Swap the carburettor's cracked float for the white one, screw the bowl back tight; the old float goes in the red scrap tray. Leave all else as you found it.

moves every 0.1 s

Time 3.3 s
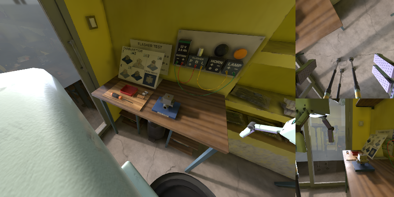C544 R582576273501600507555505417120e570545185

hold
B499502500
B496508500
B491517500
B487525500
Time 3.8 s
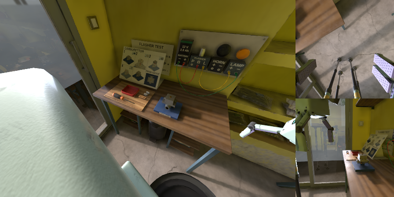C544 R582576273501600507555505417120e571545184

B484532500
B482536500
B480539500
B480539500
B481537499
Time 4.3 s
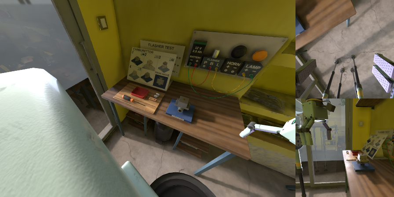C544 R582576273501600507555505417120e573545184

B484534499
B486528500
B490520500
B494512500
hold
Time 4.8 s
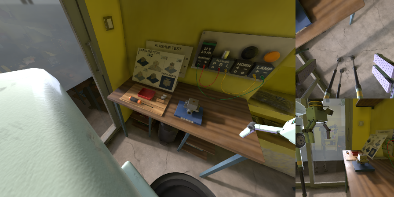C544 R582576273502600507555505417120e571545185

hold
hold
hold
hold
hold
hold
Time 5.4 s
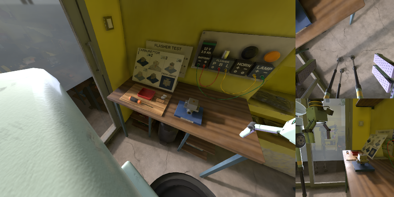C544 R582576273501600507555505417120e570545185

R486503514500493500460
R472507529500485500460
R462510540499479499460
R458511544499477499460
R456511545500476499460
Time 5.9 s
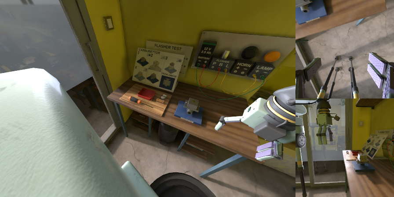C544 R568579288501600506575503434100e579541198

R455511547500475500460e530497560
R456511546500476500460e530504568
R455511547500476500468e525504573
R455511547500476500500e520509580
R455510546500476500500e511507580
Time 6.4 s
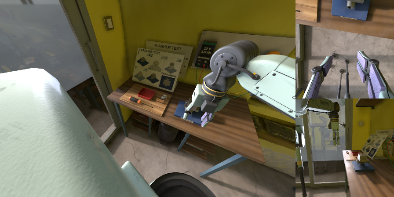C544 R545585312500600504596501472054e592541235

R456511546500476500500e500502575
R455511547500476500500e492500573
R456511546501476500500e490515576
R456510546501476500500e485518574
R456511547500475500500e477513569
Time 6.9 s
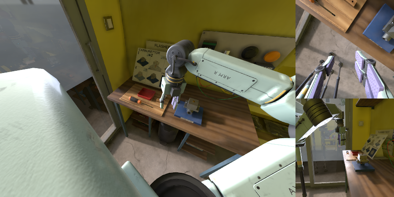C544 R522591336499600503599501516050e588545275

R455511548500475499500e470507563
R455511547501476500500
R455511547501476500500
R456511547500476500500
R456511547500476500500
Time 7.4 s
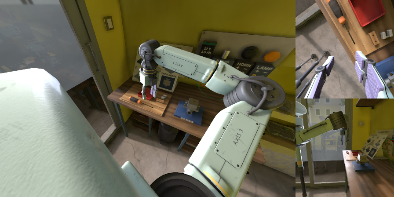C544 R499596361499600500583501556050e569549305

R456512547501476500500e452507541
R456512548501475500500e448506537
R458512546501476499500e447509533
R461515542501478500500
R474524529501486500500
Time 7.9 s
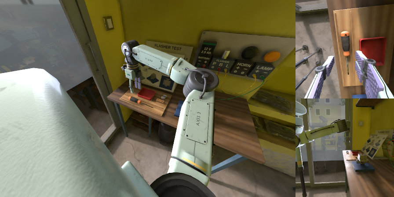C544 R476603384500600499551501586050e543554324

R487532516501492500500
R496531507
R499524503
R500512501
hold
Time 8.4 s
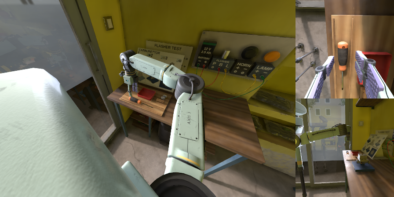C544 R473616388500600499545501589050e539561327

R501500500
hold
R501502499
R503511496
R505522493501501500500
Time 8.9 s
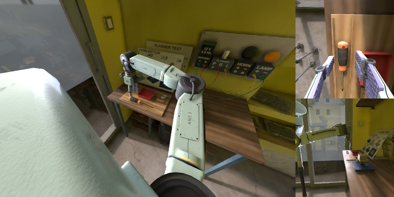C544 R473617388500600500545500589050e540562327

R504527493
R502526495
R501522498
R501517499
R501509500
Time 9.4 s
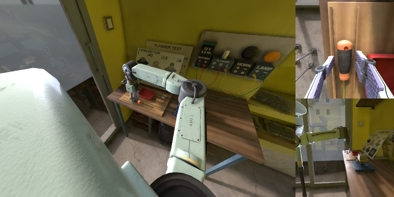C544 R474630385500600500546500589050e544567327

R500503500
R500500500
hold
R500500500500500500475
hold
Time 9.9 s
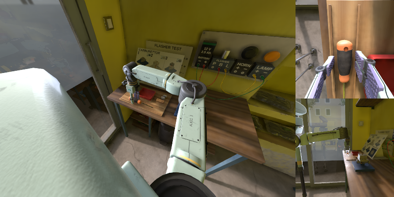C544 R474630385500600500546500589046e544567327

hold
hold
hold
hold
R500498500
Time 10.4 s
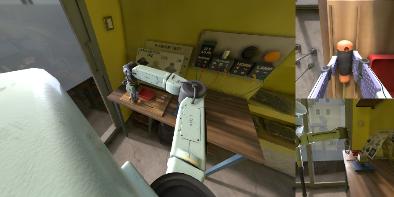C544 R474630385500600500546500589033e544567327

R500486500
R501471501500500501500
R504462504503500505500
R508461508505500510500
R514468513508500516500
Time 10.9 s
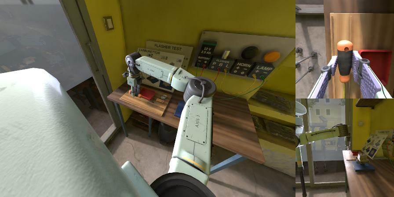C544 R477615388490599506546499589033e548562324

R517475516510500521500
R519478517511500524500
R519478517512500524500
R518479518512500523500
R518480517511500522500
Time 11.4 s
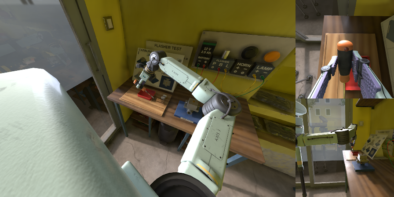C544 R486603397451584525546500589033e568572313

R516483515510500519500
R512487511508500514500
R507492506504500508500
R502497502501500503500
hold
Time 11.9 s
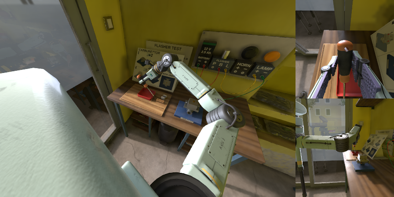C544 R491598401438571532546500589033e574582307

hold
R503507498500500500506
R506513497500500501500
R508515497
R507511497500500500500
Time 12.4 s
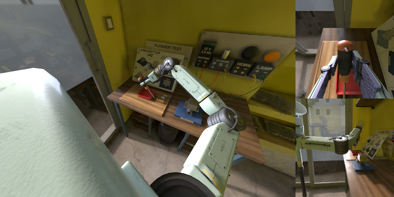C544 R493603400437570533546500589033e576585305

R508502493498500495500
R511493489495500490500
R512488489494500488500
R511488492494500488500
R511489493494500488500
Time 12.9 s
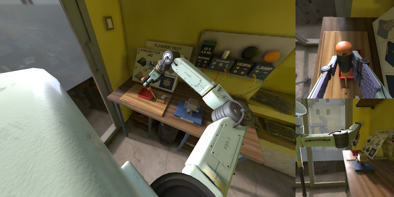C544 R498599395450583526546500589033e576576306

R511490494493500488500
R512492495493500487500
R513493495493500487500
R514493495494500488500
R514493495494500488500
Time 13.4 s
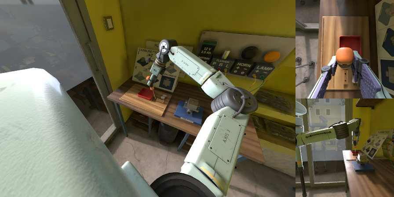C544 R505595392469594516546500589032e571563309

R513495494494500487500
R513495494494500487500
R513496494494500488500
R514497493494500488504
R513498493494500487500
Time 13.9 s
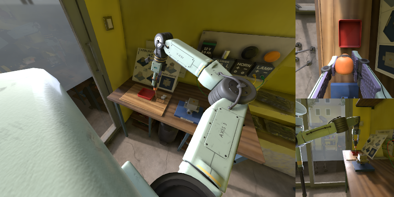C544 R512593389491599505546500589032e565554311

R513499493494500488500
R508499496496500492500
hold
R499497501499500499500
R497494501499500500490
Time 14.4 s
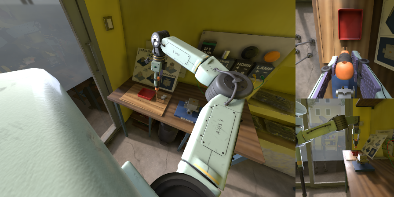C544 R515592388500600500546500589031e561550312

R497488501
R498485500
R499488500
hold
hold
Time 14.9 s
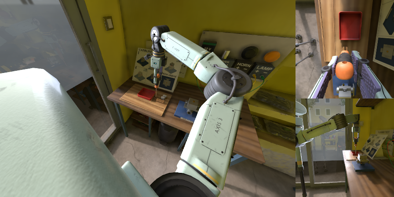C544 R514588388500600500546500589031e559548313

hold
hold
R514493494501524500500
R528485487501549501500
R538478482501560501500
R541476480500561501500
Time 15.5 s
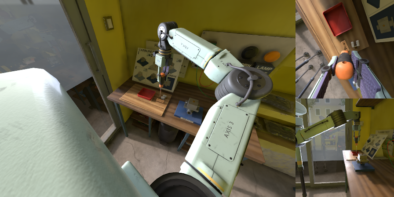C544 R523583383500600501586500551031e566543306

R542476480499561501500
R541477480499561501500e515482471
R537482482499562500500e515493477
R531488484499561500500e512495481
R527492486499560500500e510496483
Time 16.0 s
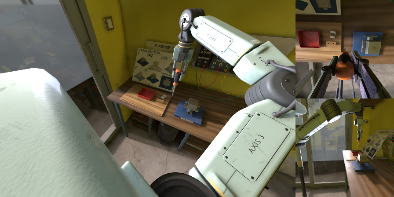C544 R543573374500600501584501446031e574536291

R525494487500561500500e509497484
R524496488500561500500e508496484
R523498488499560500500e509500486
R523498487499561500500e508498485
R523499488500560500500e509502487
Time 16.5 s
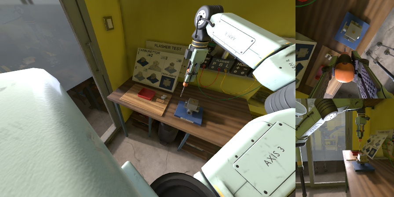C544 R556571367501600501491501400031e579535283

R521498489500562500500e506499487
R516499491499556501500
R510499495499536500500
R503499499500513500500
hold
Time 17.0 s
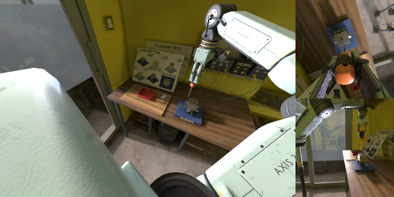C544 R563570363501600500424500435031e580533278

R500500500
R500501499500501500500
R501505497499504499500
R502509495499507499500
R502510496
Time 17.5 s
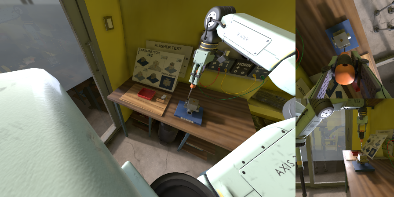C544 R563572362502600499421501439031e581533277

R501508498
R500507500
R500506501
R500506500
R500507500
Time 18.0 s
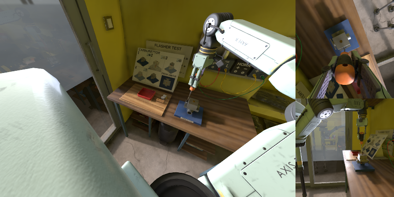C544 R563576362501600499420500440031e582534276

R500506500
R501505500500496500500
R501505501500476500500
R502505502499453500500
R502505503499440500500
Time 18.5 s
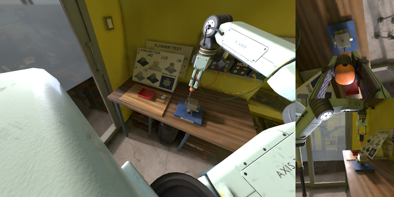C544 R564577362502600499444501417031e583537277

R501505503500437500500
R500504502500437500500e508521506
R500504503500438500500
R499504503500437500500
R499504502500437499500
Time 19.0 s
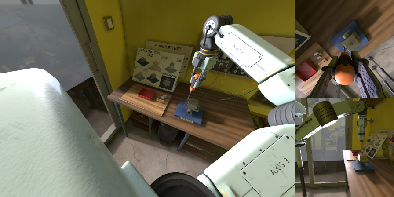C544 R564577363501600501550500413031e586545280

R498504502500437499500e502506501
R499504502500437500500e501503500
R498504501500437500500e502505501
R498504500500437500500e501500499
R498504500500437499500e501502500
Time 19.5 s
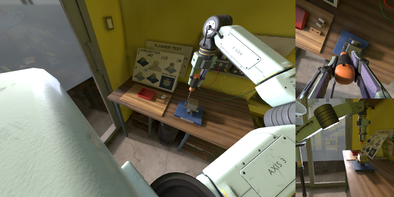C544 R563577364500600502600500507031e586547281

R498504500500436500500e500500500
R498504499500438500500e500500500
R498504498500437500500e501504501
R499504498500438500500e501501499
R500504498500437500500e501502500
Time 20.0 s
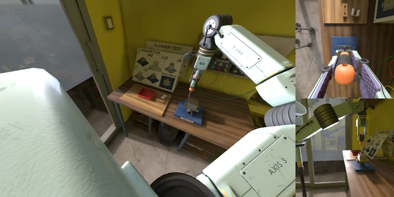C544 R562577363498600501536499593031e586547281

R500504498500438500500e500498499
R500504498500436500500e500500500
R501504498499436500500e501504502
R501504498499437500500e500501500
R502504499500437500500e501502500
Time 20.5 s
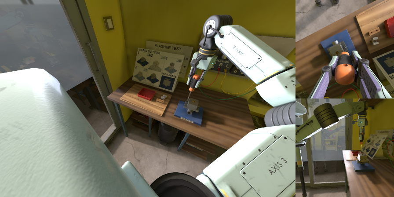C544 R562577362499600499431500573031e586546281

R502504499500444500500
R501500500499474500500
R500497501499511500500
R498496501500540500500
R498496501500554500500
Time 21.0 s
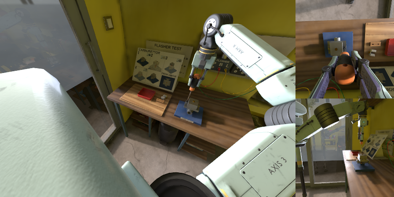C544 R562576362499600499418500558031e586546281

R498499501500560500500
R499500502500562500500
R500500502500562500500e498491495
R500499502501561501500
R501500503501562501500
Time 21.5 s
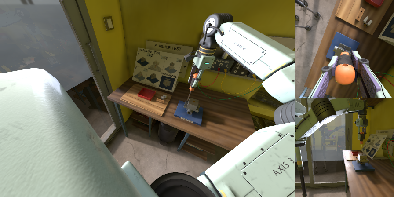C544 R562576363498600500514500599031e584540278

R501499503500563500500e497493497
R501499502500562500500
R501500502500562500500e500501500
R502500501500561500500e500500500
R503500501500561501500e501504501
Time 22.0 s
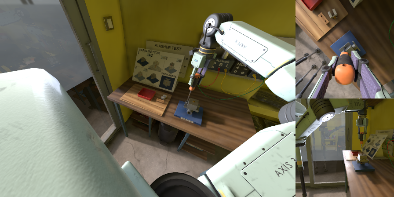C544 R562576364500600502595500530031e583537278

R503499500500562500500e500499499
R502500499500562500500e501502500
R502499499500562500500
R502500499500561500500e499499499
R502499498500561500500e500500500
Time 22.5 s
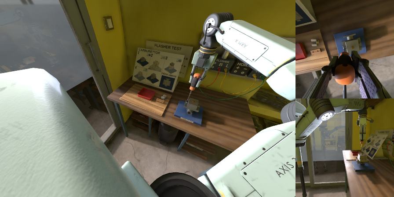C544 R564575364502600501568500427031e583537277

R501501498500562500500e500500499
R500500497500562500500e500499499
R500500497500558501500e501502500
R500500498500538501500
R500500499500515500500
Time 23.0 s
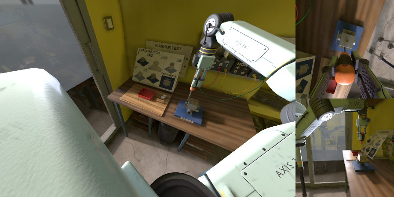C544 R564576362502600500477500403031e583537277

hold
hold
R500504500500513500500
R500508500500519500500
R500506500500493500500
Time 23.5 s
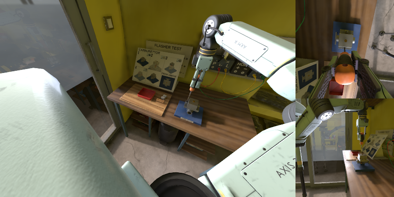C544 R564577362502600500461501408031e583536277

R501504502500459500500
R501504503499441500500
R500504503499437500500e507521508
R499504502500438500500
R499504502500437500500
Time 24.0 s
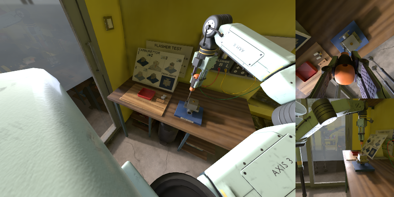C544 R564577363502600501549500413031e585543279

R499504502500436500500
R498504502500438500500
R498504501500437500500e502504501
R498504500500437500500e502504500
R498504500500436500500e501500498
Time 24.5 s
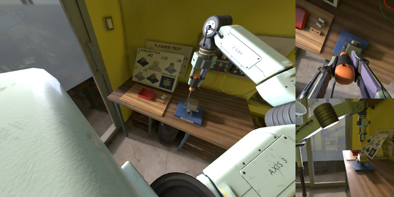C544 R563577364500600503600500507031e587547281

R498504500500436500500e500501500
R498504499500436500500e501504501
R498504498500436500500e501501500
R499504498500437500500e501502500
R499504498499437500500e500499498
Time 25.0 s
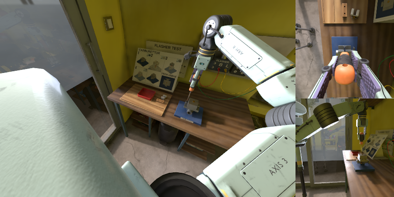C544 R562577363498600502536499593031e586547281

R500504498499436500500e500501501
R501504498499437500500e501503501
R501504498499436500500e500501499
R502504498499438500500e500501500
R502504498499437500500e500498498
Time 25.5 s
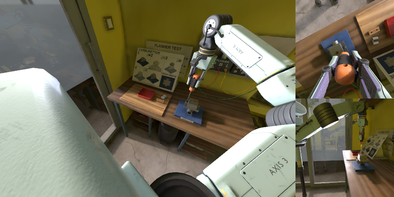C544 R562576362499600499432500574031e586546281

R502504499499442500500
R501500500499474500500
R500497500499509500500
R499496501500539500500e496486495
R498496501500554500500
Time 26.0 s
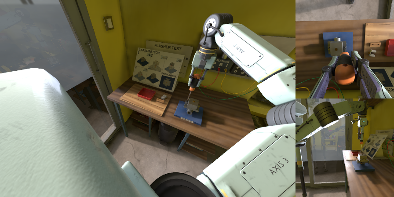C544 R562576362499600498418500557031e585544280

R498498502500561500500e496488496
R499500502500562500500
R500500502500561500500
R500499503501562500500
R500499503501562500500e499496497
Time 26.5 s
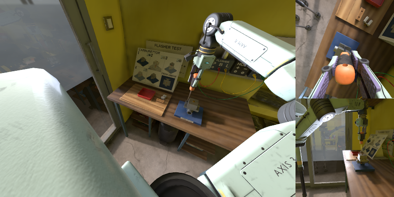C544 R562576363498600500514500599031e583537278

R501500502500562501500e501502500
R501501502500563501500e502505501
R502500502500561500500e500500500
R502499501500561500500e501501499
R502499501500562500500e500499499
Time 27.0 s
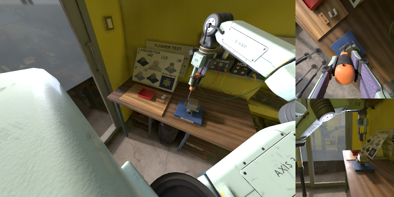C544 R562575364499600502595500531031e583538278

R502500500500563500500e501501500
R502500499500563500500
R502500499500562500500e500500499
R502499498500563500500
R502500498500561500500e499498499
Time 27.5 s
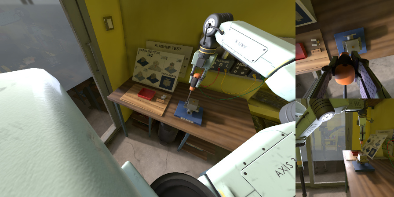C544 R564576363501600502568500427031e583537277

R501499498500561500500e501503501
R501500498500561500500e500502501
R501501498500561501500e500500500
R500504498500550501500e502503500
R499507498500532500500e503504500
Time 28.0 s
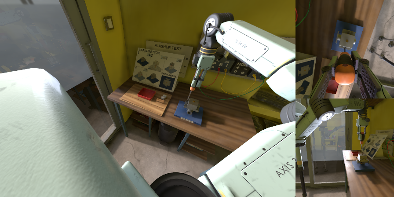C544 R564576362502600500470500405031e583537277

R500506500499494500500
R501504502500459500500
R501504503499441500500
R500504503500437500500e504512504
R499504502500438500500
